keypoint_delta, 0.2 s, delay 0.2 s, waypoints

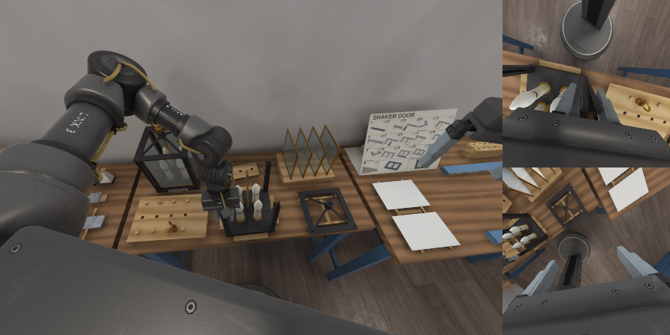R 392 270 215, 0 100 0, 97 0 -25, 110. L -90 604 256, 2 98 -21, -99 0 -10, 38. Base. Head 14 52. Camera 777, 0 79 62, 100 0 0

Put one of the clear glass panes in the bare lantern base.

R500500500 L500468499499499501499499501 B500500500
